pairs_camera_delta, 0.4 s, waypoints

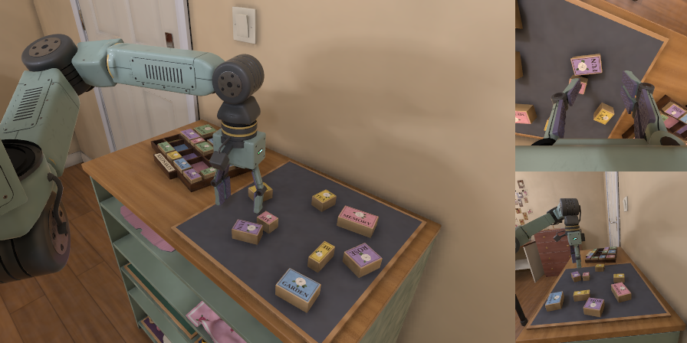R -35 56 683, -2 85 53, -90 -25 36, 67. Base. Camera 494, 0 -84 -53

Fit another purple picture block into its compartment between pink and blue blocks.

position x=+14 y=+29 z=-18 rotation rx=+0.3 ry=-4.8 rz=-4.2 | base forward=+0 left=+0 turn_left=+0.0
